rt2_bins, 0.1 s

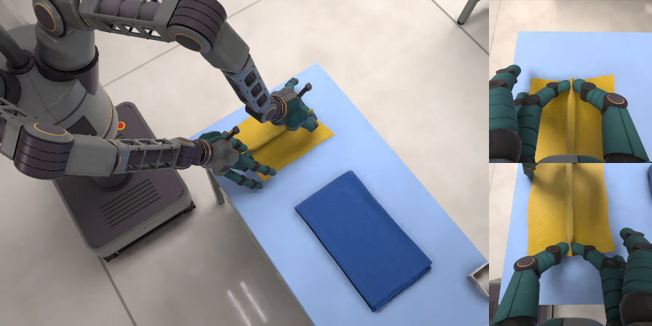R 484 485 822, 1 62 -78, 100 0 1, 3, tips 0 -18 231, 37 124 233, 0 13 232, -37 125 232. L 478 768 819, -4 61 -79, 100 3 -3, 2, tips 0 20 231, 37 -124 232, 0 -10 231, -37 -126 232. Camera 1093 176 2396, -34 17 -93, 54 84 -5

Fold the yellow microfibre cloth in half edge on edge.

0 128 128 127 128 128 128 255 128 130 127 128 128 128 128 125 126 128 128 128 128 128 129 128 128 128 247 128 138 130 128 118 122 128 115 132 128 118 122
